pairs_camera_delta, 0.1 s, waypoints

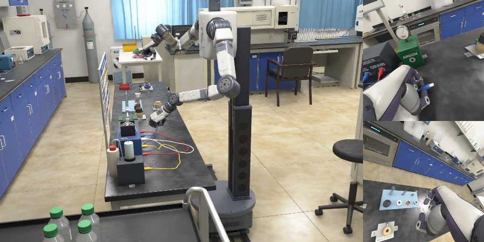R -219 -409 2485, 3 95 31, -91 -10 40, 12, tips 17 28 107, 18 66 108, 6 44 74, -10 40 66, -21 39 60. L -146 36 2139, -6 78 62, 96 -13 25, 1, tips 18 -34 106, 19 -56 108, 7 -44 64, -10 -41 57, -22 -41 51. Base. Camera 725, -3 -95 -32

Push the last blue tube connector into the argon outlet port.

R: position x=+0 y=+0 z=+1 rotation rx=+0.0 ry=+0.3 rz=+0.3 thumb thumb_x=+0 thumb_y=+0 thumb_z=+0 index index_x=+0 index_y=+0 index_z=+0 middle middle_x=+0 middle_y=+0 middle_z=+0 ring ring_x=+0 ring_y=+0 ring_z=-1 little little_x=+0 little_y=+0 little_z=+0 | L: position x=-2 y=-5 z=-2 rotation rx=-0.4 ry=-9.9 rz=-3.2 grip=-1 thumb thumb_x=+2 thumb_y=-11 thumb_z=-5 index index_x=+3 index_y=+11 index_z=-6 middle middle_x=+0 middle_y=+0 middle_z=+0 ring ring_x=-1 ring_y=-2 ring_z=-1 little little_x=+0 little_y=+0 little_z=+0 | base forward=+0 left=+0 turn_left=+0.0
